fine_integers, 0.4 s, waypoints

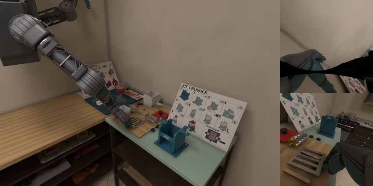R 457 -336 884, 33 4 -94, 11 -99 0, 0, tips 15 41 122, 16 61 124, 7 45 63, -10 42 56. L 532 393 1635, 0 0 -100, -100 0 0, 96, tips 15 12 123, 21 -106 124, 4 -106 125, -13 -107 122. Base. Camera -60 -1094 1551, 57 70 -42, 78 -63 0
45746,-33640,88435,-30693,-1689,-5270,0,1536,4093,12236,1562,6057,12449,652,4503,6287,-998,4201,5596,53177,39341,163488,-22211,22211,6,9600,1504,1198,12309,2112,-10565,12424,396,-10618,12530,-1257,-10691,12154,0,0,0

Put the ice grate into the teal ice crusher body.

45710,-33616,90238,-30694,-1686,-5264,0,2348,8504,8999,2936,766,8125,646,4511,6288,-998,4301,5596,53174,39310,163460,-22215,22213,0,9600,1504,1195,12310,2112,-10562,12425,397,-10616,12531,-1257,-10692,12153,-9,-1,0
